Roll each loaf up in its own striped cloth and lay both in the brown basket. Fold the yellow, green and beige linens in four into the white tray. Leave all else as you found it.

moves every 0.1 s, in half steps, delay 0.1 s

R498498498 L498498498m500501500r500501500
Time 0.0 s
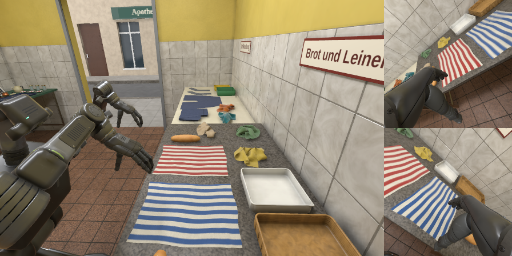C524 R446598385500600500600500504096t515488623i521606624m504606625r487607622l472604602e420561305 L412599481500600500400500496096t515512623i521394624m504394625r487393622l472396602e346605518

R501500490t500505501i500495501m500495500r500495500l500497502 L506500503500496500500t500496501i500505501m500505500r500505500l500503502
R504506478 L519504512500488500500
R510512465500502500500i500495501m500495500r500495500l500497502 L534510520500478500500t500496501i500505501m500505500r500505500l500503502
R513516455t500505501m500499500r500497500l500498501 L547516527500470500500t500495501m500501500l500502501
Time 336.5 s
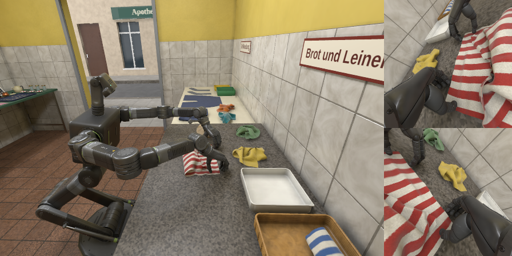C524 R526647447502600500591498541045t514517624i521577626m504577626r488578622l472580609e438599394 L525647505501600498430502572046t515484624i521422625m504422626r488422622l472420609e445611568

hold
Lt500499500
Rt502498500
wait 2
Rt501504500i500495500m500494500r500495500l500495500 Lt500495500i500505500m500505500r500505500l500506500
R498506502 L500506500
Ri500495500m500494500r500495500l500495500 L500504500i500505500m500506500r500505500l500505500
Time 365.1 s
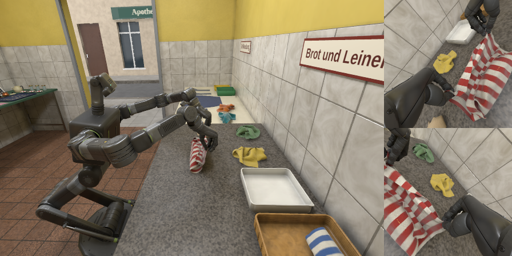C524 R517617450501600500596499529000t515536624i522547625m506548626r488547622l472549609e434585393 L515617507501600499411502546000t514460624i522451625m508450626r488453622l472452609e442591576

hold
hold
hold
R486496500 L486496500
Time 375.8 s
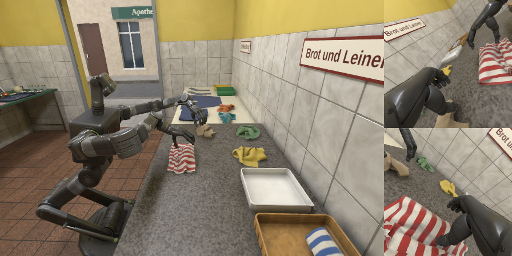C524 R486630482530595501595470504080t515499624i521594625m504594625r487595622l472596607e438582402 L507625542522591465452541577050t515486625i521421625m504421625r487420622l472419609e421613611

R498502502500500498500
R498498498
hold
hold
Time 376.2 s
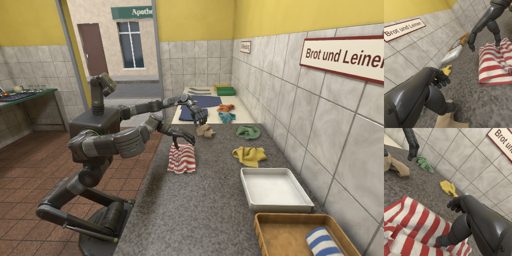C524 R486632483531595501595469503080t515499624i521594625m504594625r487595622l472596607e439583403 L507625542522591465452541577050t515486625i521421625m504421625r487420622l472419609e421613611

hold
hold
R498498496
hold
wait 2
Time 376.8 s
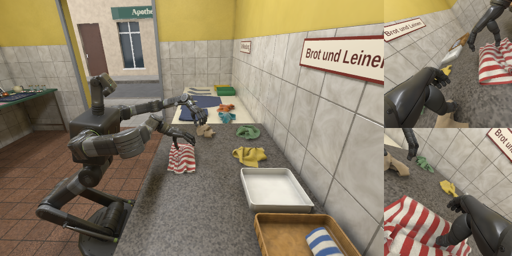C524 R486632483531595501595469503080t515499624i521594625m504594625r487595622l472596607e439583402 L507625542522591465452541577050t515486625i521421625m504421625r487420622l472419609e421613611

R498500500
R500504500
R500508498
R502508498
R502508498
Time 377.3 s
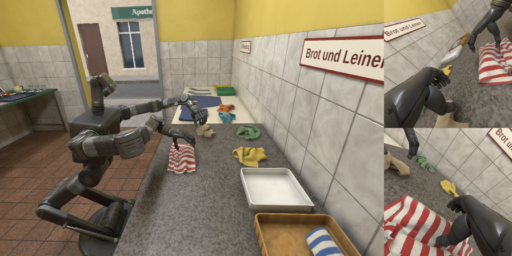C524 R487633483531595501595469503080t515499624i521594625m504594625r487595622l472596607e439584403 L507625542522591465452541577050t515486625i521421625m504421625r487420622l472419609e421613611

R502510500
R500510500
R500508498
R502508498
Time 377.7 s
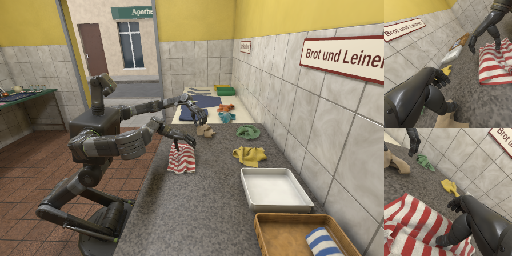C524 R488636483531595501595469503080t515499624i521594625m504594625r487595622l472596607e440585403 L507625542522591465452541577050t515486625i521421625m504421625r487420622l472419609e421613611

R502508498
R502508498
R502510498
R502510498
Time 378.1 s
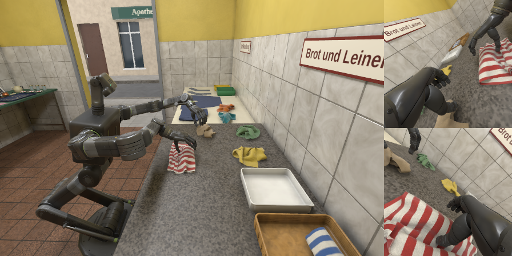C524 R488638483531595501595469503080t515499624i521594625m504594625r487595622l472596607e440587403 L507625542522591465452541578050t515486625i521421625m504421625r487420622l472419609e421613611

R500510500
R500508500
R502508500
R502508498
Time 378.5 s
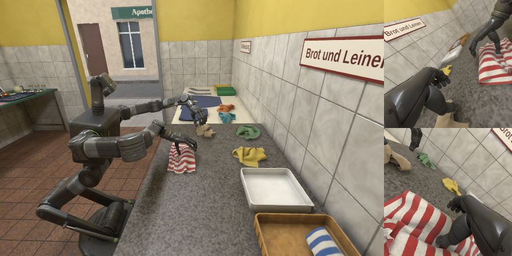C524 R489640483531595501595469503080t515499624i521594625m504594625r487595622l472596607e441588404 L507625542522591465452541577050t515486625i521421625m504421625r487420622l472419609e421613611

R500510498
R500510498
R502506500
R500502500
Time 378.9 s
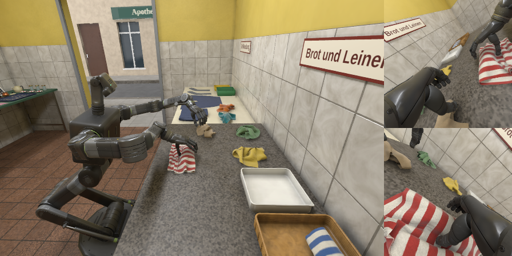C524 R490643483531595501595469503080t515499624i521594625m504594625r487595622l472596607e441589404 L507625542522591465452541577050t515486625i521421625m504421625r487420622l472419609e421613611

hold
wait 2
Rt500506500i500495500m500495500r500496500l500496502
hold
Ri500495500m500495500r500495500l500496502
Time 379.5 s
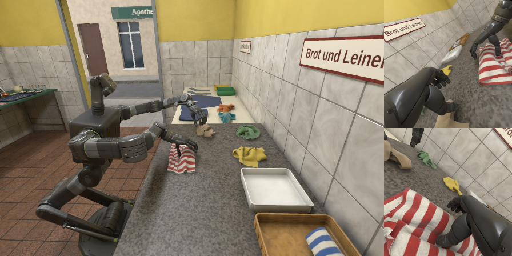C524 R490643483531595501595469503075t515501624i521591625m504591625r488593622l472594608e441589404 L507625542522591465452541577050t515486625i521421625m504421625r487420622l472419609e421613611

Rt500505500i500495500m500495500r500495500l500496501
Rt500505500i500495500m500495500r500495500l500494501
Rt500505500i500495500m500495500r500495500l500496500
Rt500505500i500495500m500495500r500495500l500500499
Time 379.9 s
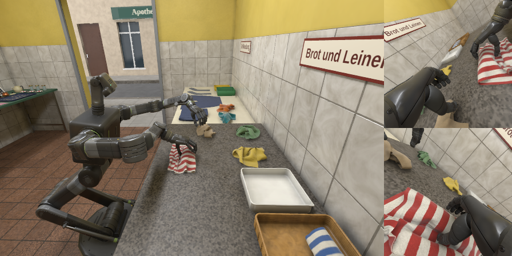C524 R490643483531595501595469503063t515507624i521585625m504585625r488587622l473584611e441589404 L507625542522591465452541577050t515486625i521421625m504421625r487420622l472419609e421613611

Rt500505500i500495500m500495500r500495500l499503498
Rt500505500i500495500m500495500r500495500l499503498
Rt500505500i500495500m500495500r500495500l499503498
Rt500501500m500495500r500495500l499503498
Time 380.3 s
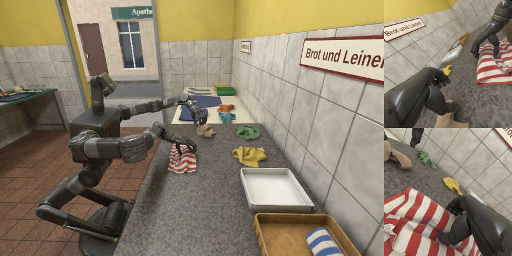C524 R490643483531595501595469503058t515508624i521582625m504580625r488580622l473582611e441589404 L507625542522591465452541577050t515486625i521421625m504421625r487420622l472419609e421613611

Ri500495500m500495500r500495500l499508498
Ri500495500m500495500r500495500
Rt500502500i500495500m500494500r500495500
Ri500495500r500495500
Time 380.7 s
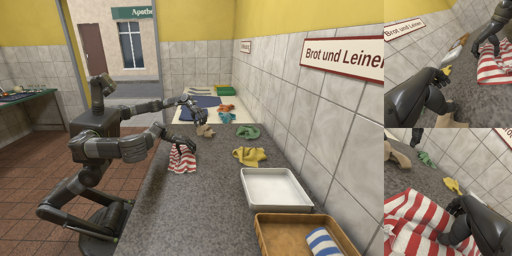C524 R490643483531595501595469503058t515505624i521579626m504578626r488575622l472589609e441589404 L507625542522591465452541577050t515486625i521421625m504421625r487420622l472419609e421613611

Rt500503500i500495499m500494499r500494500
Rt500503500i500494499m500494499r500494500
Rm500494500r500494499
Rt499504500i500495500m500494499r500493499
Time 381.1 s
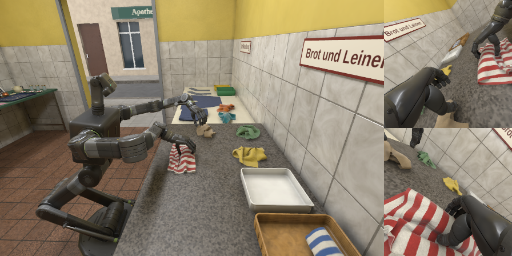C524 R490642483531595501595469503058t516502624i521576625m504574626r487571622l472590609e441589404 L507625542522591465452541577050t515486625i521421625m504421625r487420622l472419609e421613611

Rt499504500m500494499r500498499
Rt499504500m500498499
Rt499504500i500495500
Rr500499500
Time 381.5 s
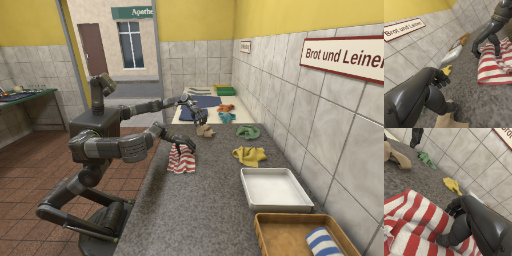C524 R490642483531595501595469503058t516502624i521575626m503574626r487570622l472590609e441589404 L507625542522591465452541577050t515486625i521421625m504421625r487420622l472419609e421613611

Rt499505501i500498500
Rt499511500i500496499m501497499
Rt500516501i499493499m501495499r500498499
Rt500518500i499492499
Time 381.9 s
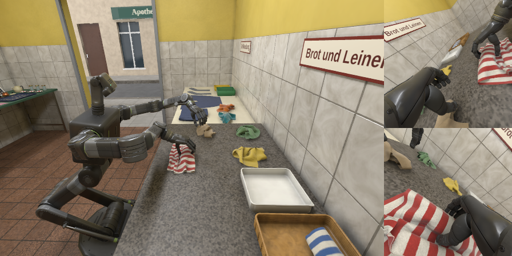C524 R490642483531595501595469503057t516502624i521576626m504574626r487571622l472590609e441589404 L507625542522591465452541577050t515486625i521421625m504421625r487420622l472419609e421613611

hold
hold
Rr500498500
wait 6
R500502498500500502500
R502502498499500506500
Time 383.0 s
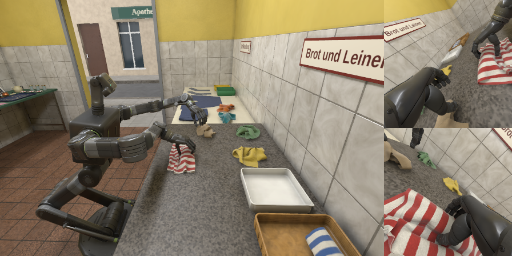C524 R490642483531595501595469504057t516503624i521576626m504574626r487571622l472590609e441589404 L507625542522591465452541577050t515486625i521421625m504421625r487420622l472419609e421613611

R504502498499500512500
R506504497498500516500
R506506497500500518500
R506506499500500520500
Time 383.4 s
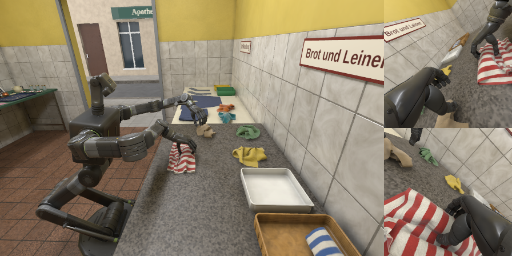C524 R491642483521598501598479504057t516503624i521576626m504574626r487571622l472590609e441588404 L507625542522591465452541577050t515486625i521421625m504421625r487420622l472419609e421613611

R508508499500500522500
R508510499500500522500
R506510499500500520500
R506512499498500520500
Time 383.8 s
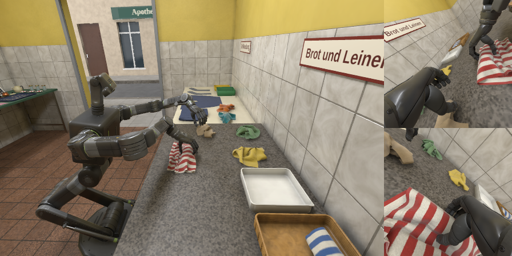C524 R492642483507600500600493504057t516503624i521576626m504574626r487571622l472590609e442587406 L507625542522591465452541578050t515486625i521421625m504421625r487420622l472419609e421613611

R506512499498500522500
R506512499500500522500
R506512499500500522500 L498496498
R506510497500500520500
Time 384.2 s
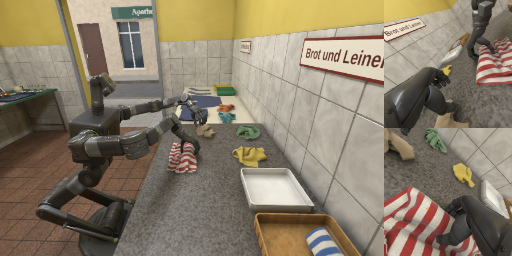C524 R493643483492600500600508504058t515502624i521576626m504574626r487571622l472590609e443588408 L507625542522591465452541577050t515486625i521421625m504421625r487420622l472419609e421613611

R506510497500500520500
R506510499498500520500
R506512499498500520500
R506512499500500520500
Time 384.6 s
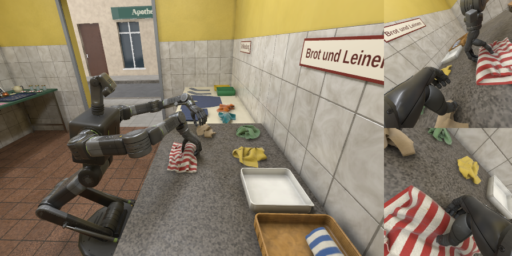C524 R495643483478598499598522504058t515501624i521575626m504573626r487570622l472590609e444588412 L507625542522591465452541577050t515486625i521421625m504421625r487420622l472419609e421613611

R504512498500500520500
R504512498498500520500
R504512498498500520500
R504512498500500518500
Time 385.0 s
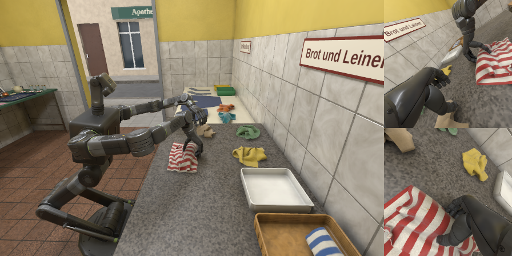C524 R496643483465594498593535504058t515501624i520575626m504573626r487570622l472590609e446590416 L507625542522591465452541577050t515486625i521421625m504421625r487420622l472419609e421613611

R502512498500500516500r500498499
R500512498499500512500
R498510498499500508500
hold
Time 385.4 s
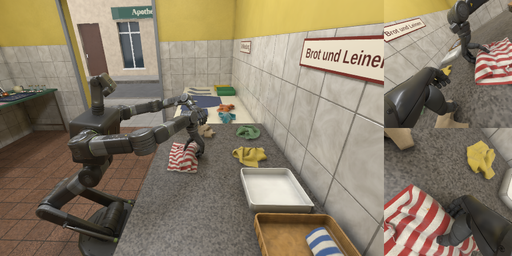C524 R497643483457590499590543504058t515501624i520575626m504573625r487570621l472590609e447591419 L507625542522591465452541577050t515486625i521421625m504421625r487420622l472419609e421613611

hold
R492508497498500496500
R488508497499500490500
R486506498500500484500e492490479
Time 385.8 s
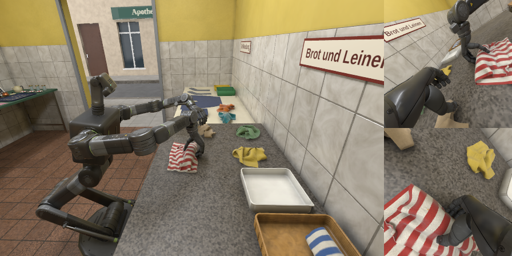C524 R496643483460592498592540504058t515501624i520575626m504573625r487570621l472590609e447590418 L507625542522591465452541577050t515486625i521421625m504421625r487420622l472419609e421613611

R484506498500500480500
R484506496500500478500
R484506496500500480500r500499500
R484508496500500480500
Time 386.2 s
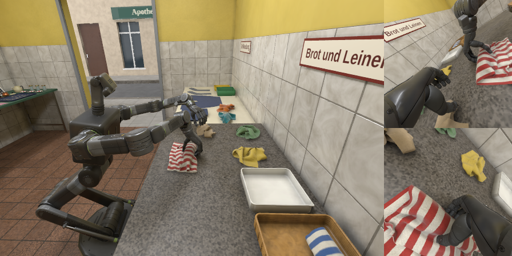C524 R495643484475597499597525504057t515501624i520575626m504573625r487570621l472590609e445587413 L507625542522591465452541577050t515486625i521421625m504421625r487420622l472419609e421613611

R484508496500500478500
R484508496500500478500
R486510496500500478500
R488510497500500480500
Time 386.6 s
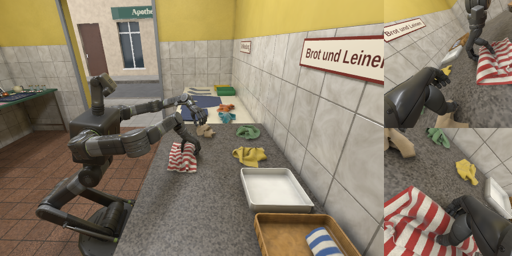C524 R493642484492600500600508504057t515501624i520575626m504573625r487570621l472590609e443586408 L507625542522591465452541577050t515486625i521421625m504421625r487420622l472419609e421613611

R488510497500500482500
R490512497499502488500
R492512497499502492500
R494512495500500496500
